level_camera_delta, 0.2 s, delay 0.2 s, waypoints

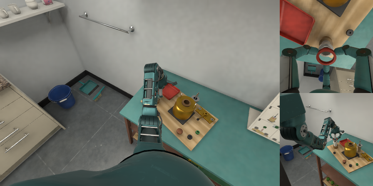R 113 626 498, 0 100 -1, -77 -1 -64, 47, tips 0 -32 139, 27 16 138, -28 16 139. Base. Camera 738, 0 78 62, 100 0 0

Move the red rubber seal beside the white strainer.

R498510501501501500485t500505498i496496498m505496497 B500500501
